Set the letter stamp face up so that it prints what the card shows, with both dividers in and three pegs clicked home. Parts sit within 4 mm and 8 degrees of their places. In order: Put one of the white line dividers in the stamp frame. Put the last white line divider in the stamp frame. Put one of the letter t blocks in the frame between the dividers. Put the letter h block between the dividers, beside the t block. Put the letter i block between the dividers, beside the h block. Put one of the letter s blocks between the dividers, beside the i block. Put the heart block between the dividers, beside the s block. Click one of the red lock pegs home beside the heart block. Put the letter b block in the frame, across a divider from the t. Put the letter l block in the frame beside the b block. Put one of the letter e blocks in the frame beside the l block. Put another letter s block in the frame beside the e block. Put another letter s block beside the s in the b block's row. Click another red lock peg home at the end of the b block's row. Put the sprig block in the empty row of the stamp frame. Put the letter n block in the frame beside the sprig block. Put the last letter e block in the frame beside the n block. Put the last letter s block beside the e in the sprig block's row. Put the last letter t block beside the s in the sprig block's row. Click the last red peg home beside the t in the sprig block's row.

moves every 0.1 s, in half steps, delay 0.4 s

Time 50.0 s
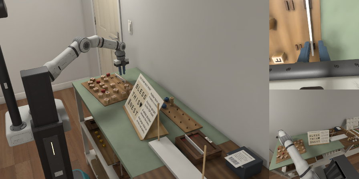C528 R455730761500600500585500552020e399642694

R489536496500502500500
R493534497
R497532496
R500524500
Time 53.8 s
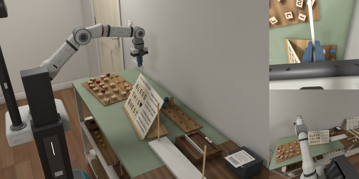C528 R493684693500600500590500544005e408616656

hold
hold
hold
B499500500
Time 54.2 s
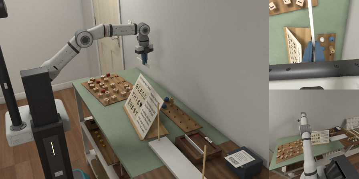C528 R501676681500600501590500543005e413618649

B495500500
B490500500
B485500500
B479500501
B474500501
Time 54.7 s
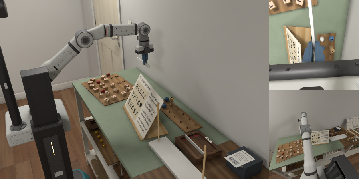C528 R501676680500600500590500543005e413618649

B469500501
B464500502
B459500502
B455500503
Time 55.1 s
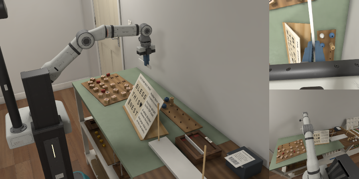C528 R504676674500600500590500543005e415618644

B452500503
B449500504
B447499504
B445499504
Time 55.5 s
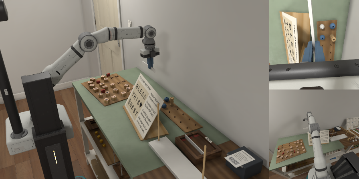C528 R510676660500600500590500543005e421618631

B443499502
B442499501
B442499501
B442499501
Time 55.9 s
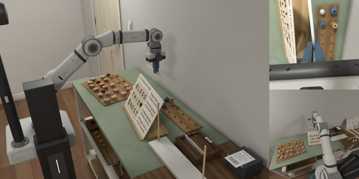C528 R517676642500600501590500544005e429618613

B443499500
B445499499
B447499499
B450499499
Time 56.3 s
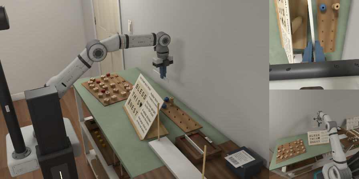C528 R526676622500600501589500545005e438618592

B453499499
B456499498
B460499498
B464499498
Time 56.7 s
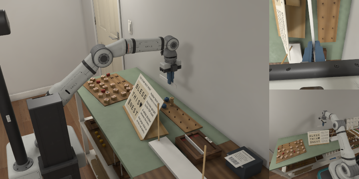C528 R535676603500600501589500545005e447618572

B469499498
B474499498
B480499498
B485499498
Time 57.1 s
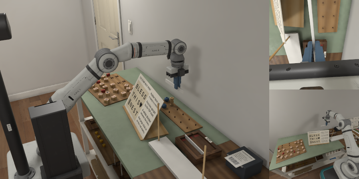C528 R542676588500600501589500545005e454618556

B491499498
hold
hold
R500502500 B500500500
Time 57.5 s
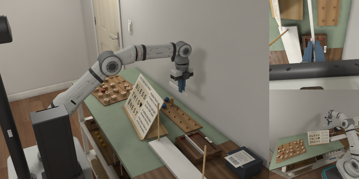C528 R546676579500600501589500545005e459618546

R509520484
R520542466500502500500
R533568445
R541586432500502500500
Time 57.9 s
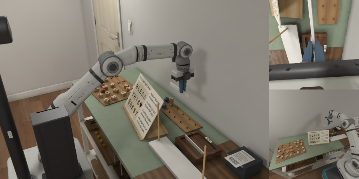C528 R547676578500600500589500545005e460618544

R547598422500504500500
R549600422
R547598422500504498500
R547598422
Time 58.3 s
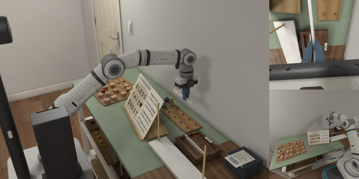C528 R551686570500600500589500545005e463620542

R547592422
R545588425500502500500
R536574439500504500500
R525562457
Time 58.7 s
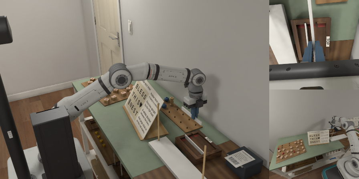C528 R561706554500600501591500542005e471630535

R515546479
R505534493
R500518500
hold
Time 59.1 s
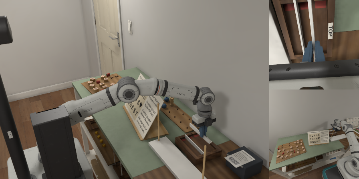C528 R569723540499600501591500540005e479644529

hold
hold
hold
R500500500
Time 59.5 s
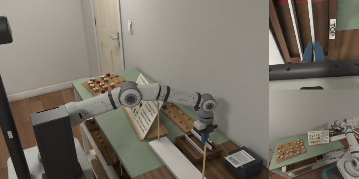C528 R570729538500600501591500540005e481649527

R502508500
R502514502498502500500
R502516502
R500512502
R500508500
R498504498
R498504498
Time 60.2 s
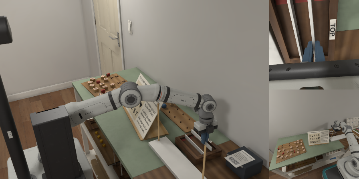C528 R571731538500600500592500540005e481650527

hold
R498502498
hold
R498502498500500500500
